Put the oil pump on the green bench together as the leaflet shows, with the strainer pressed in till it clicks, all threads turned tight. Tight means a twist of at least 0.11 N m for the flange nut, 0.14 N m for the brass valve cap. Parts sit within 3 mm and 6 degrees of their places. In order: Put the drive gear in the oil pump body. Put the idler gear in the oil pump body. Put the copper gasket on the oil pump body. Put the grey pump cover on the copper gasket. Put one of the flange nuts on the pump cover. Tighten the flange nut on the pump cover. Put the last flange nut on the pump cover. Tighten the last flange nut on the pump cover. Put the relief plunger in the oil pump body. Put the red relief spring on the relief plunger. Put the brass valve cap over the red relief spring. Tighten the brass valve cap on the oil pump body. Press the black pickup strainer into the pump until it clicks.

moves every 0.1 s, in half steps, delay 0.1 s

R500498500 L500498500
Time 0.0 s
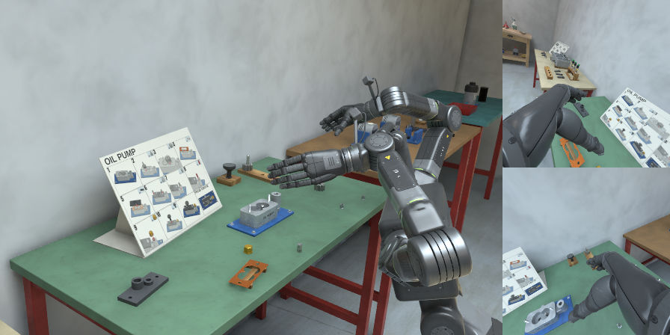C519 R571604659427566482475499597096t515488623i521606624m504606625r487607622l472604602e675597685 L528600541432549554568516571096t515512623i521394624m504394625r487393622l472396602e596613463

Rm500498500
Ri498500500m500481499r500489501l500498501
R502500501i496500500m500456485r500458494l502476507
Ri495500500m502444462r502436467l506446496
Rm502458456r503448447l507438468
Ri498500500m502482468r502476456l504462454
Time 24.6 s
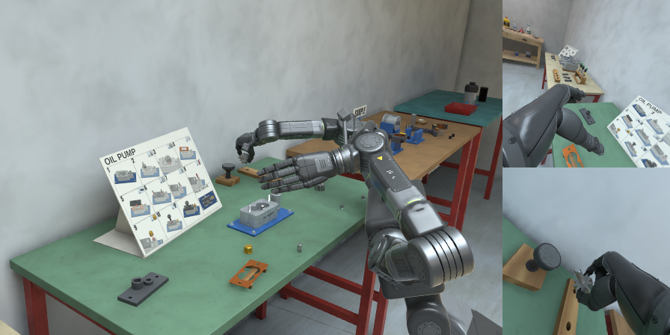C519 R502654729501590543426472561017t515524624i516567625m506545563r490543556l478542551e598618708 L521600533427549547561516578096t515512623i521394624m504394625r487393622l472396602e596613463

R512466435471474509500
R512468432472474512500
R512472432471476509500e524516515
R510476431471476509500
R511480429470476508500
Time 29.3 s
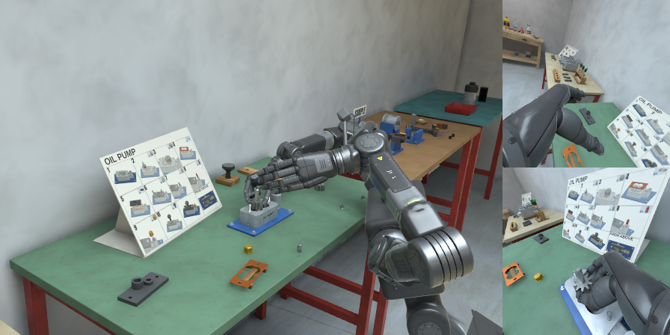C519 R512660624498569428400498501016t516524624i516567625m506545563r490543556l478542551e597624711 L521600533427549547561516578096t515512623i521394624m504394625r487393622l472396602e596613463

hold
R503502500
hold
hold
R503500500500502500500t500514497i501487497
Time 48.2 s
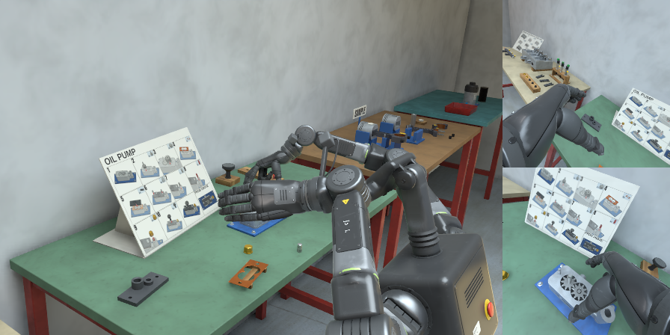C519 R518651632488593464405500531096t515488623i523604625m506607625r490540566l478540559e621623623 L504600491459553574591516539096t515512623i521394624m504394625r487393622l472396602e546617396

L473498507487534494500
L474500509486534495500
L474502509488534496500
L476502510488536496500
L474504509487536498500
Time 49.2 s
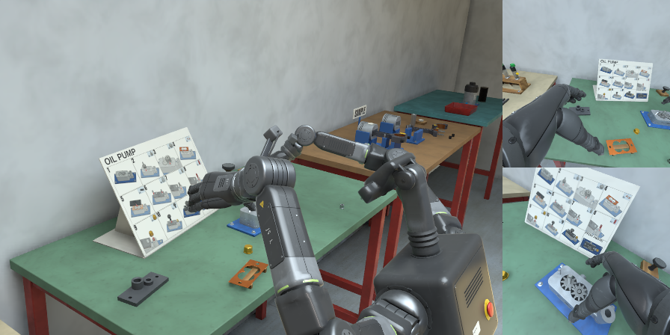C519 R518651632488593464405500531096t515488623i523604625m506607625r490540566l478540559e621623623 L491603496511573568596510474096t515512623i521394624m504394625r487393622l472396602e534622401

L476508510487536501500
L475510511489534502500
L475512511488534503500
L474514513486534502500
L474516513488534503500
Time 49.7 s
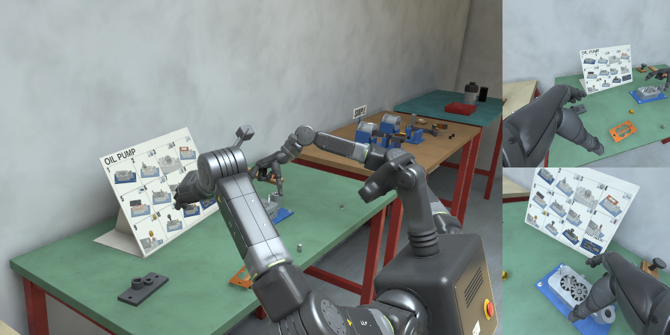C519 R518651632488593464405500531096t515488623i523604625m506607625r490540566l478540559e621623623 L485607498530580552583505444096t515512623i521394624m504394625r487393622l472396602e528617408

L476518513489532505500
L479516512489528505500
L484512508492522504500
L491508506495516504500
L496502502
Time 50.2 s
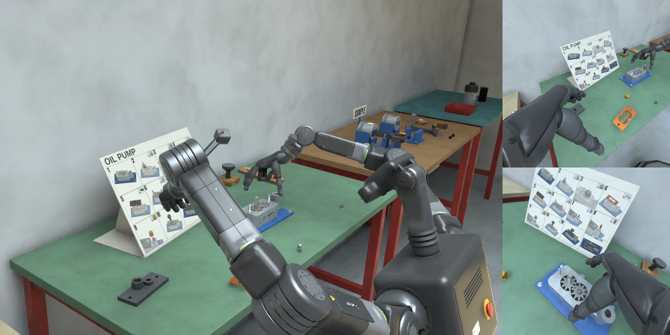C519 R518651632488593464405500531096t515488623i523604625m506607625r490540566l478540559e621623623 L478612501539586534565500424096t515512623i521394624m504394625r487393622l472396602e522612419

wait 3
R503498500
hold
L506496499
hold
hold
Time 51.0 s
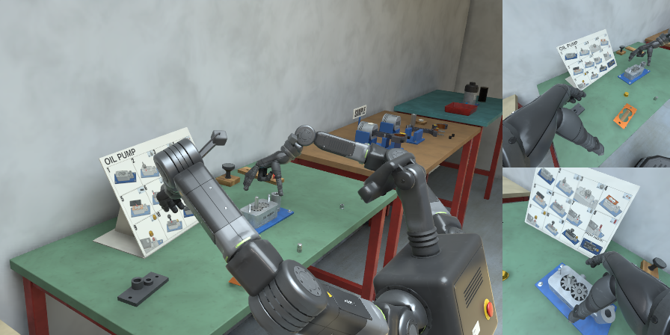C519 R518651632488593464405500531096t515488623i523604625m506607625r490540566l478540559e621623623 L478612501539586532562500422096t515512623i521394624m504394625r487393622l472396602e522612420

L503496500
hold
B501500500
B509500500
B522499501
B533499502
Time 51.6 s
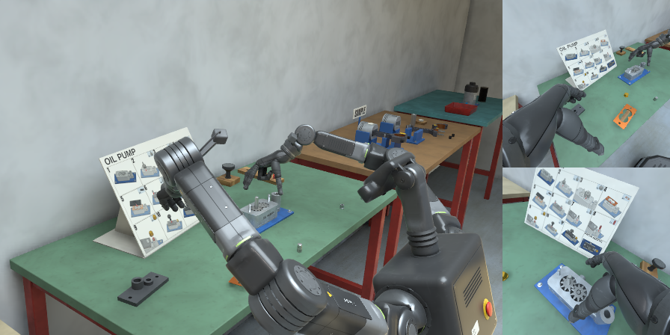C519 R517650633488593465405499531096t515488623i523604625m506607625r490540566l478540559e620623624 L477611501539586532563501422096t515512623i521394624m504394625r487393622l472396602e521612421

B534499502
B525499501
B511500500
hold
hold
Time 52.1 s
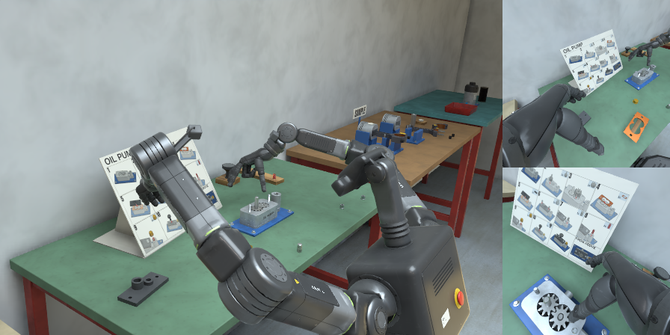C519 R505651641488593464405500531096t515488623i523604625m506607625r490540566l478540559e609623633 L466612510539586531563500422096t515512623i521394624m504394625r487393622l472396602e511612429

hold
hold
L495504507498500499500
hold
hold
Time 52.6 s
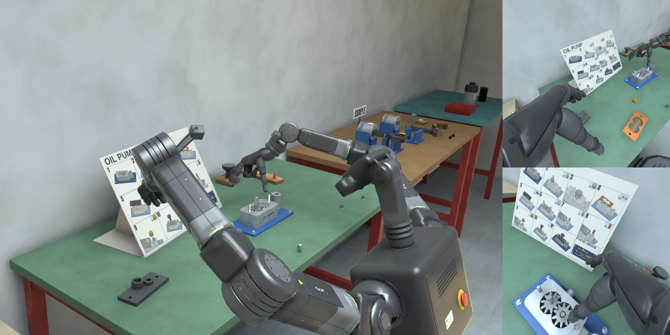C519 R505651640488593464405500531096t515488623i523604625m506607625r490540566l478540559e609623632 L466613509539586531563500422096t515512623i521394624m504394625r487393622l472396602e511612429

hold
hold
R504496498 L502498501
R513484485499506502500
R525468469496512502500
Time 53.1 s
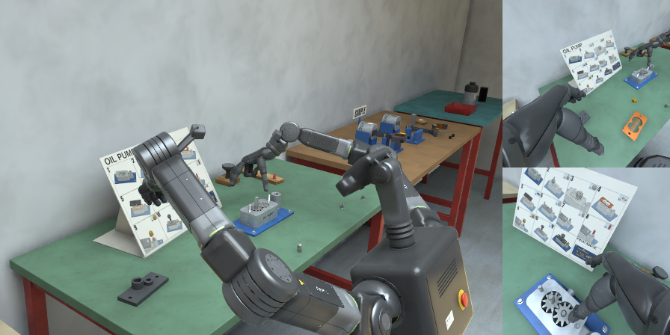C519 R506650639488593464405500531096t515488623i523604625m506607625r490540566l478540559e610623632 L466612509539586531563500422096t515512623i521394624m504394625r487393622l472396602e511612429

R540452447496520502500
R549444434493524503500
R556442425492528504500
R559448421492530504500
R559454417493530503500
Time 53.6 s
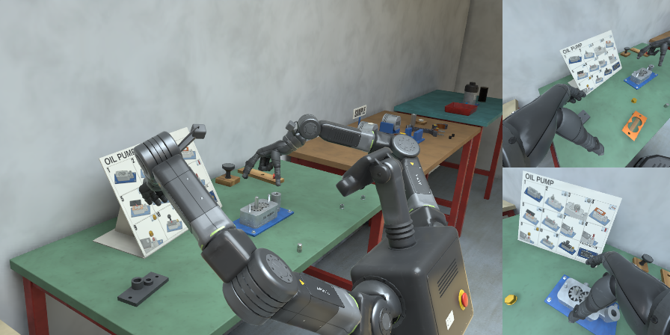C519 R517638624477590463413499550096t515488623i523604625m506607625r490540566l478540559e625614630 L467612509539586532563500422096t515512623i521394624m504394625r487393622l472396602e511612428

R559462417493530503500
R557472420493526503500
R553482430493522503500e541478480
R542488444493518503500e529486486
R529494462496512502500
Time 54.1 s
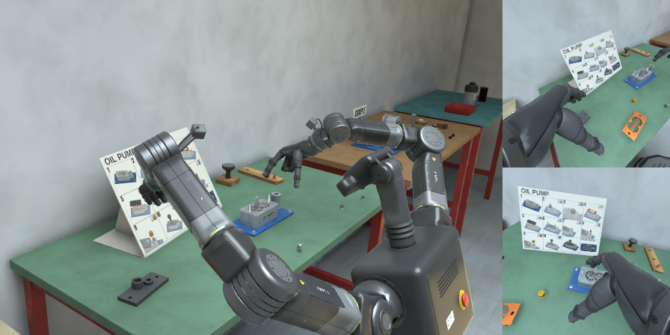C519 R531630604466587465428500569096t515488623i523604625m506607625r490540566l478540559e640604624 L467612509539586532563500422096t515512623i521394624m504394625r487393622l472396602e511612429

R517498480
hold
hold
hold
B500501500
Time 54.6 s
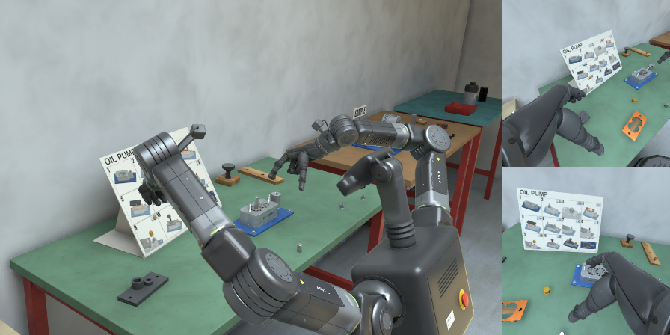C519 R533630600464587465430500572096t515488623i523604625m506607625r490540566l478540559e643603622 L466612509539586532563500422096t515512623i521394624m504394625r487393622l472396602e511612429

B500509500
B501523499
R497496493 B501535498
B501536499
B501527500
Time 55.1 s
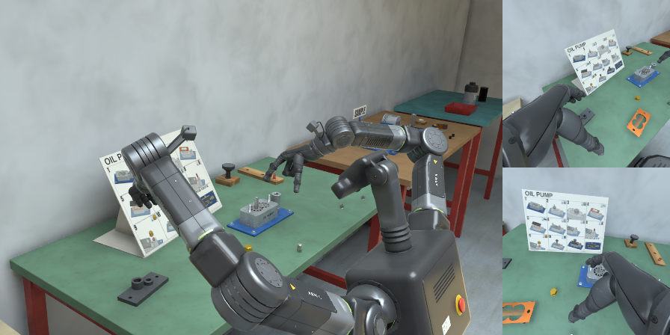C519 R527630592464587465430500572096t515488623i523604625m506607625r490540566l478540559e638603616 L460612501539587531562500422096t515512623i521394624m504394625r487393622l472396602e505612422

hold
hold
hold
hold
hold
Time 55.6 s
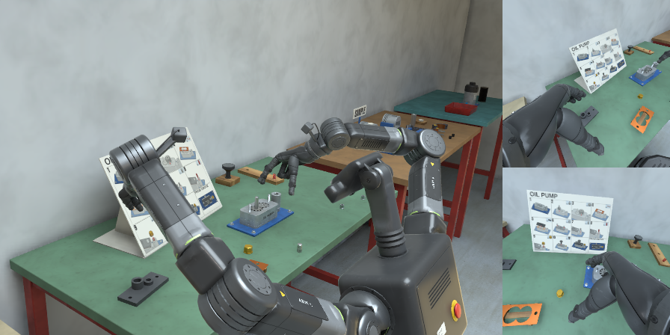C519 R525630590464586465431500572096t515488623i523604625m506607625r490540566l478540559e635603611 L459611499539587531562500422096t515512623i521394624m504394625r487393622l472396602e501611417

hold
hold
hold
hold
B494500500
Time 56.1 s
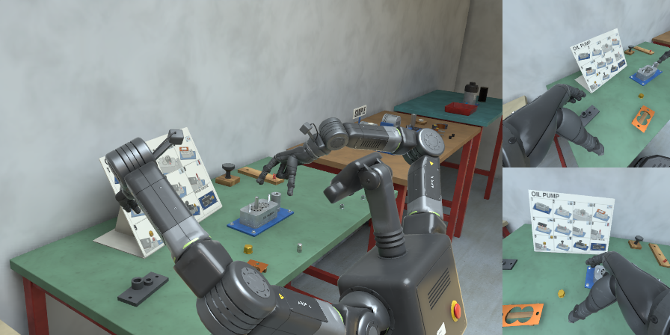C519 R524630589464587465430500572096t515488623i523604625m506607625r490540566l478540559e634603610 L457612498539586531563500422096t515512623i521394624m504394625r487393622l472396602e501612417

B481501500
B467501500
B461501500
B466501500
B481501500
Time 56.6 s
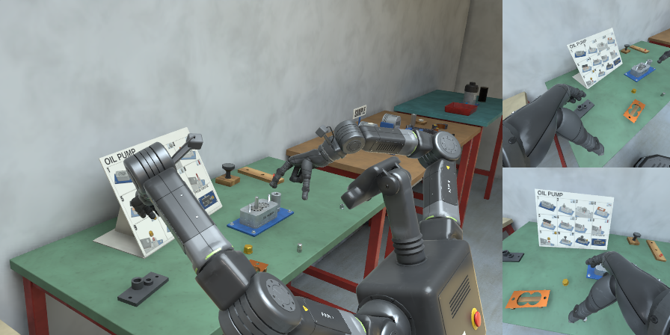C519 R536629579464587466430499572096t515488623i523604625m506607625r490540566l478540559e644603603 L469611488539587532562501422096t515512623i521394624m504394625r487393622l472396602e511612410

hold
hold
hold
hold
hold
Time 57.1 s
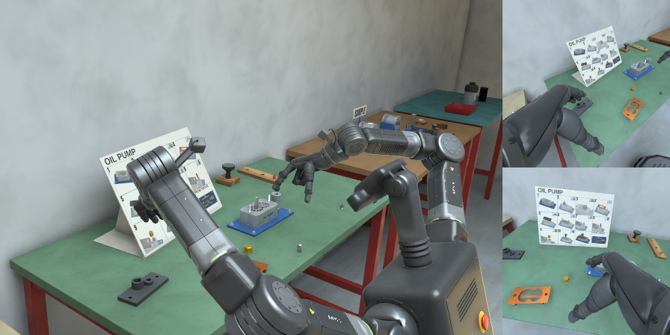C519 R536631579464587465430501572096t515488623i523604625m506607625r490540566l478540559e646603601 L469613489540586531563499422096t515512623i521394624m504394625r487393622l472396602e513612408

hold
hold
hold
hold
hold
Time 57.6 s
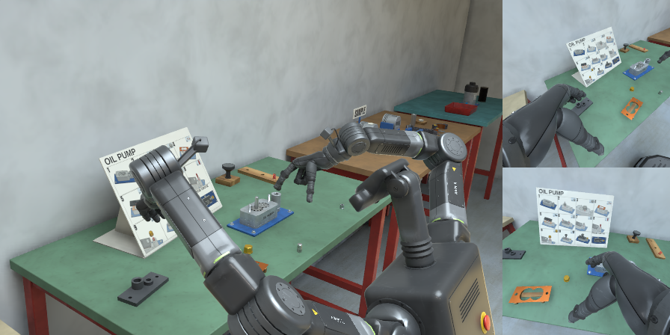C519 R536630579464587465430500572096t515488623i523604625m506607625r490540566l478540559e647603600 L470612488539586531563500422096t515512623i521394624m504394625r487393622l472396602e514612407

B500503500
L503498500 B500513500
B501527500
B502537501
B501535501
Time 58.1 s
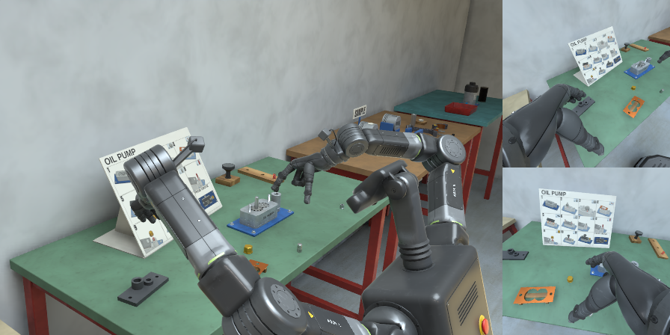C519 R533630574464586465430500572096t515488623i523604625m506607625r490540566l478540559e643603596 L466612483539587531562500422096t515512623i521394624m504394625r487393622l472396602e511612403

B501523501
hold
hold
hold
R500498497
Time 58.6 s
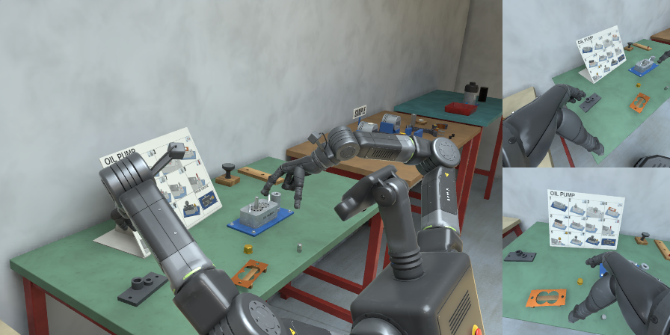C519 R528630567464586465430500572096t515488623i523604625m506607625r490540566l478540559e637603589 L461612477539587531563500422096t515512623i521394624m504394625r487393622l472396602e504611395

hold
hold
hold
hold
B501500500
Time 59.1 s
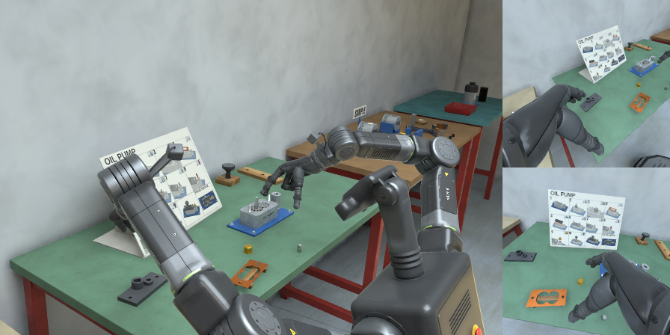C519 R527630566464587465430500572096t515488623i523604625m506607625r490540566l478540559e637603589 L460612475539586532563500422096t515512623i521394624m504394625r487393622l472396602e504612395

B509500500
B522499500
B534498500
B538498499
B532499499
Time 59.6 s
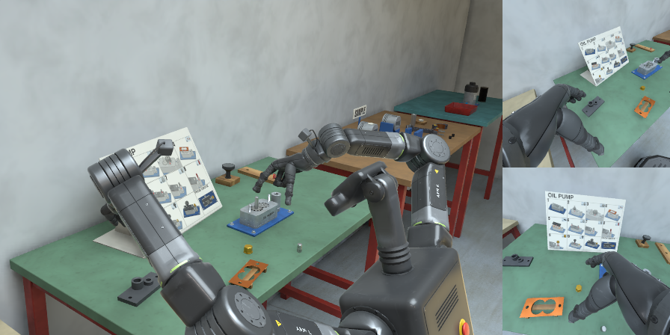C519 R519630573464587465430500572096t515488623i523604625m506607625r490540566l478540559e630603594 L453612481539586532563500422096t515512623i521394624m504394625r487393622l472396602e498612400

B518499500
hold
hold
hold
hold
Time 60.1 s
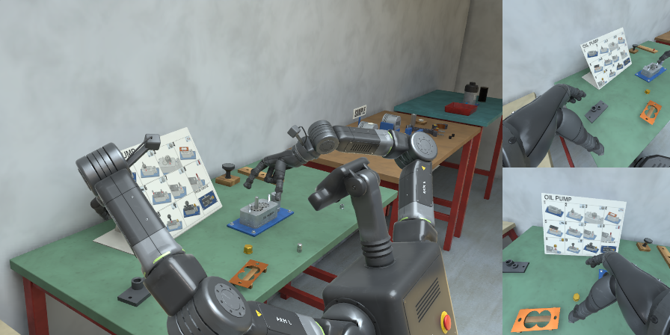C519 R515629576464587465430499572096t515488623i523604625m506607625r490540566l478540559e625603599 L449611485539587532563501422096t515512623i521394624m504394625r487393622l472396602e492612405

hold
hold
hold
hold
hold
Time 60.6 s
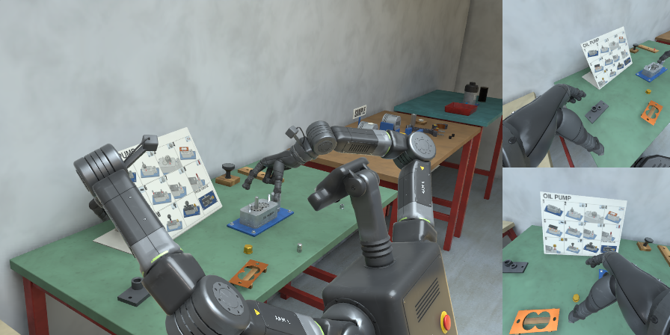C519 R514630577464587465430500572096t515488623i523604625m506607625r490540566l478540559e624603599 L448612486539586531563500422096t515512623i521394624m504394625r487393622l472396602e491612406

hold
R502498501 L502498501
R507496500
R518492503496496499500e516496494
R530490506491494499500e532492486
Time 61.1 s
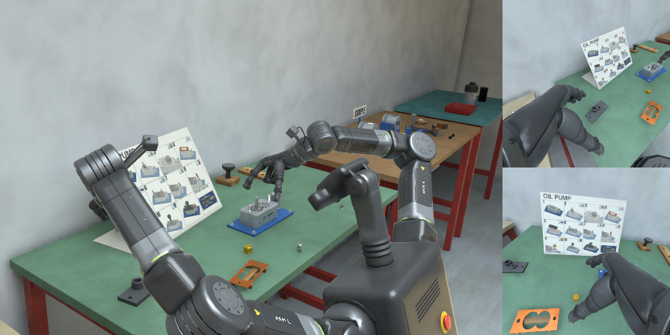C519 R515630577464587465430500571096t515488623i523604625m506607625r490540566l478540559e624603599 L447612486539586531563500422096t515512623i521394624m504394625r487393622l472396602e491612406

R542482510487492498500e546492481
R549474510483490503500e554496479
R553462511480488508500e563500476
R557452513477488515500e567504474
R555446512476490520500e566510476
